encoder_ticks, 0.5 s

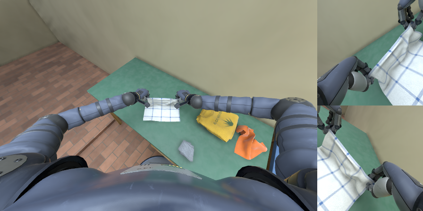R joints 66 41 -106 99 10 -40 81, 557 -116 903, 18 7 -98, 91 37 19, 0, tips 15 44 122, 22 55 125, 4 54 124, -12 51 122, -28 52 109. L joints 41 40 -71 99 16 -44 52, 555 115 903, 17 -7 -98, -91 36 -19, 0, tips 15 -46 122, 21 -57 125, 4 -55 124, -13 -53 122, -28 -55 109. Torso joints 832. Base. Head 3 58. Camera 118 3 1529, 53 3 -85, 5 -100 0
2801,2510,847,3171,2161,1596,2972,0,15,44,122,22,55,125,4,54,124,-12,51,122,-28,52,109,2510,2505,1240,3177,2226,1542,2637,0,15,-46,122,21,-57,125,4,-55,124,-13,-53,122,-28,-55,109,832,0,0,2048,2082,2709

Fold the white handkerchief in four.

2707,2550,891,3231,1999,1565,3040,0,17,50,120,21,48,122,4,53,124,-12,51,122,-28,52,109,2421,2535,1261,3238,2077,1563,2721,0,16,-51,119,20,-51,123,4,-55,124,-13,-53,122,-28,-55,109,831,0,0,2048,2080,2709
